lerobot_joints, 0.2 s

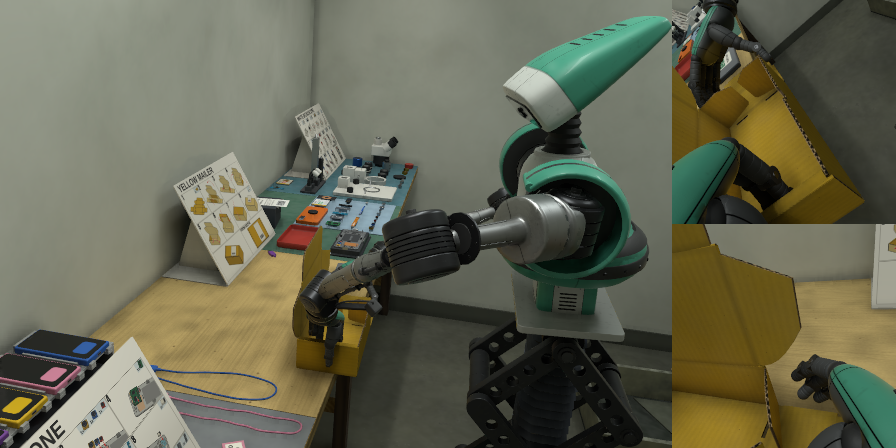R joints 9 55 -34 111 64 -26 39, 439 -122 848, -2 72 -69, 100 4 1, 96, tips 10 -19 118, 23 119 115, 5 110 122, -12 115 117, -28 110 98. L joints 98 46 -128 99 -53 30 114, 426 114 835, 2 2 -100, -3 100 2, 5, tips 16 -30 124, 23 -50 124, 6 -50 122, -10 -43 53, -22 -42 51. Torso joints 298. Base. Camera 204 1251 1540, 18 -92 -33, -97 -22 6
{"right_j1.pos": 9.0, "right_j2.pos": 54.6, "right_j3.pos": -33.5, "right_j4.pos": 110.9, "right_j5.pos": 64.4, "right_j6.pos": -26.4, "right_j7.pos": 39.2, "right_grip.pos": 100, "right_thumb_x.pos": 10.1, "right_thumb_y.pos": -19.3, "right_thumb_z.pos": 117.9, "right_index_x.pos": 22.6, "right_index_y.pos": 118.9, "right_index_z.pos": 115.2, "right_middle_x.pos": 5.1, "right_middle_y.pos": 109.5, "right_middle_z.pos": 122.1, "right_ring_x.pos": -12.5, "right_ring_y.pos": 114.5, "right_ring_z.pos": 117.1, "right_little_x.pos": -27.8, "right_little_y.pos": 110.4, "right_little_z.pos": 97.9, "left_j1.pos": 98.4, "left_j2.pos": 45.9, "left_j3.pos": -127.6, "left_j4.pos": 99.3, "left_j5.pos": -52.8, "left_j6.pos": 30.4, "left_j7.pos": 114.3, "left_grip.pos": 5, "left_thumb_x.pos": 15.7, "left_thumb_y.pos": -30.3, "left_thumb_z.pos": 124.1, "left_index_x.pos": 22.9, "left_index_y.pos": -49.7, "left_index_z.pos": 124.1, "left_middle_x.pos": 5.9, "left_middle_y.pos": -50.1, "left_middle_z.pos": 122.5, "left_ring_x.pos": -9.7, "left_ring_y.pos": -43.1, "left_ring_z.pos": 53.2, "left_little_x.pos": -22.0, "left_little_y.pos": -42.1, "left_little_z.pos": 51.2, "t1.pos": 297.7, "forward.pos": 0.0, "left.pos": 0.0, "turn_left.pos": 0.0}

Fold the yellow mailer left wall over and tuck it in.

{"right_j1.pos": 10.0, "right_j2.pos": 57.2, "right_j3.pos": -32.8, "right_j4.pos": 111.1, "right_j5.pos": 64.2, "right_j6.pos": -28.8, "right_j7.pos": 38.6, "right_grip.pos": 100, "right_thumb_x.pos": 15.0, "right_thumb_y.pos": -22.5, "right_thumb_z.pos": 117.9, "right_index_x.pos": 20.9, "right_index_y.pos": 115.6, "right_index_z.pos": 118.6, "right_middle_x.pos": 4.4, "right_middle_y.pos": 116.2, "right_middle_z.pos": 119.0, "right_ring_x.pos": -12.4, "right_ring_y.pos": 117.2, "right_ring_z.pos": 115.4, "right_little_x.pos": -28.7, "right_little_y.pos": 113.7, "right_little_z.pos": 95.4, "left_j1.pos": 95.7, "left_j2.pos": 45.6, "left_j3.pos": -126.7, "left_j4.pos": 97.2, "left_j5.pos": -51.3, "left_j6.pos": 31.0, "left_j7.pos": 112.1, "left_grip.pos": 0, "left_thumb_x.pos": 16.3, "left_thumb_y.pos": -46.9, "left_thumb_z.pos": 119.5, "left_index_x.pos": 21.8, "left_index_y.pos": -45.4, "left_index_z.pos": 122.4, "left_middle_x.pos": 5.7, "left_middle_y.pos": -47.6, "left_middle_z.pos": 121.5, "left_ring_x.pos": -9.9, "left_ring_y.pos": -43.2, "left_ring_z.pos": 56.6, "left_little_x.pos": -21.5, "left_little_y.pos": -42.1, "left_little_z.pos": 51.4, "t1.pos": 296.9, "forward.pos": 0.0, "left.pos": 0.0, "turn_left.pos": 0.0}
